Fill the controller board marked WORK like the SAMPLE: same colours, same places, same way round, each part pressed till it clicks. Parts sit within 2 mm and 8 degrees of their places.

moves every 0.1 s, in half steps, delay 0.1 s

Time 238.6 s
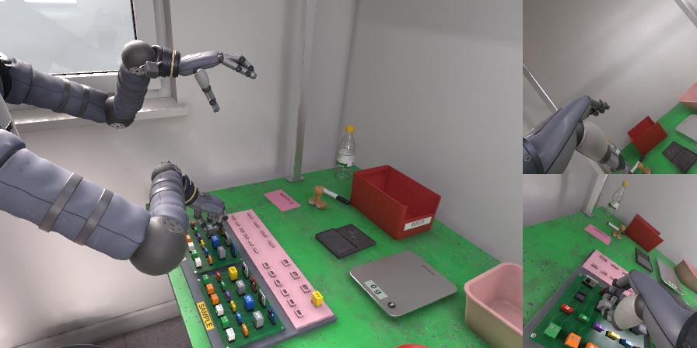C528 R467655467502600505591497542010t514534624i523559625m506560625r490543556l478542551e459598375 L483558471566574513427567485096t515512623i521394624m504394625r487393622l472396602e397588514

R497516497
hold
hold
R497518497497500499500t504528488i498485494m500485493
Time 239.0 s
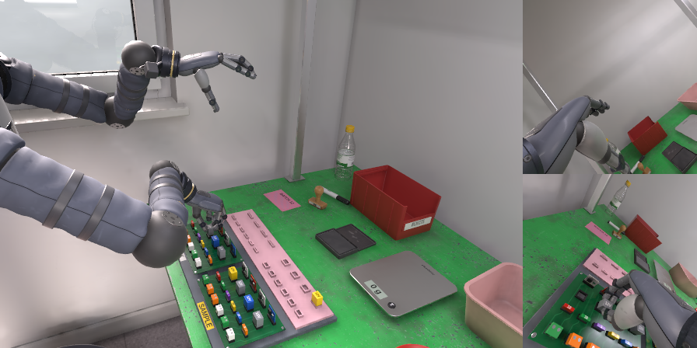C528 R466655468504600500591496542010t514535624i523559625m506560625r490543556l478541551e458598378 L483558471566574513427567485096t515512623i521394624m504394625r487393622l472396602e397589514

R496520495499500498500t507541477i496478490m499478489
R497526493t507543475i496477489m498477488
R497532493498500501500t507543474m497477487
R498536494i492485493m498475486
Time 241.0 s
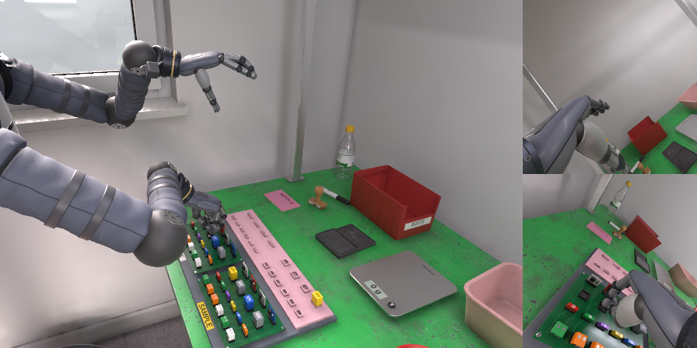C528 R465656468505600500591495541000t508547619i521545620m507571629r489543556l478542551e458598379 L484559471566574513427567485096t515512623i521394624m504394625r487393622l472396602e397589514

R499490503t507501500i502512505m499483494
hold
Rt506501500
Rt504502500i501508503m499485495
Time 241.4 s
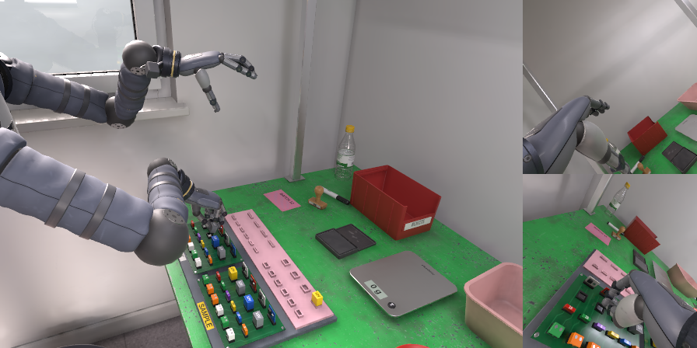C528 R466654468505600499591495541000t511545620i522548622m507570629r489543556l478542551e459598379 L484558471566574513427567485096t515512623i521394624m504394625r487393622l472396602e397588514

hold
hold
R500492500t503503499i502509503m500486495
R500482500
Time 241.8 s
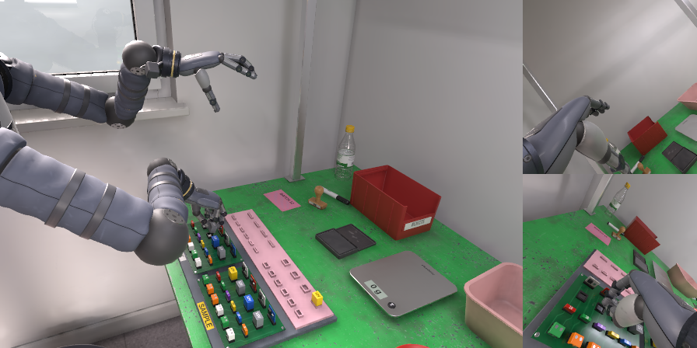C528 R466654468505600499591495542000t511545620i522549622m506570629r489543556l478542551e459598379 L484558471566574513427567485096t515512623i521394624m504394625r487393622l472396602e397588514

R501468497
R507462495
R532470483503500497500t501504498i500499500m500491497e518480475
R558486467507500491500e520480453
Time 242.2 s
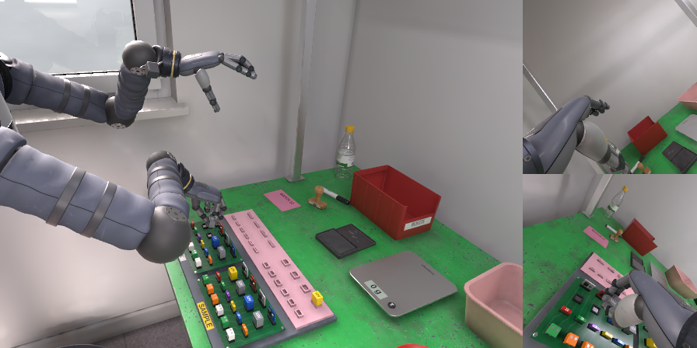C528 R466648468505600500591495542004t513542621i524556624m506567628r489543556l478542551e460596379 L484559471566574513427567485096t515512623i521394624m504394625r487393622l472396602e397588514

R578498453508500488500e515482436
R591500447510502487500e510484429
R594500446512502487500e507484428
R593500447512500487500e504486431
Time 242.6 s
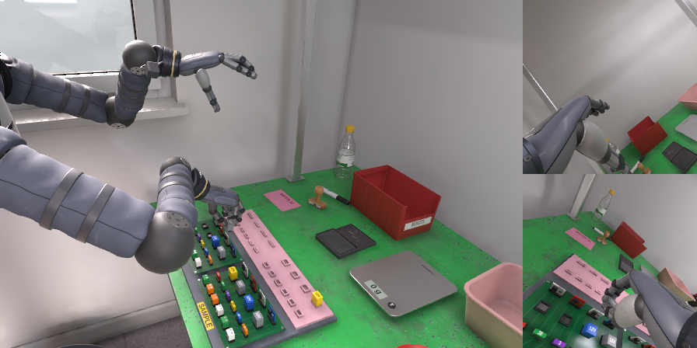C528 R482646459513599505590486541004t513542621i524555624m506567628r489543556l478542551e463592367 L484558471566574513427567485096t515512623i521394624m504394625r487393622l472396602e397588514

R593500447510500487500e502484436
R593502447510500487500e499486444
R590508450510502487500e496492454
R579518455510502487500t499507498i499498499e492500464
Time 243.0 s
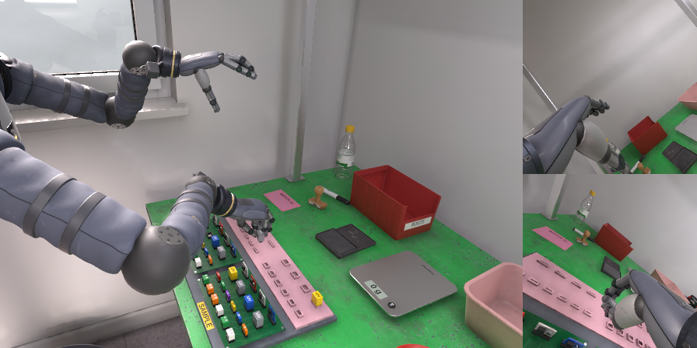C528 R502646448523597513588474539004t513542621i524555624m506567628r489543556l478542551e464588353 L484559471566574513427567485096t515512623i521394624m504394625r487393622l472396602e397588514

R556530468507500491500t499509497
R535538479504500494500t500507498
R516534491t500509497
R504524498t501506498m500491497
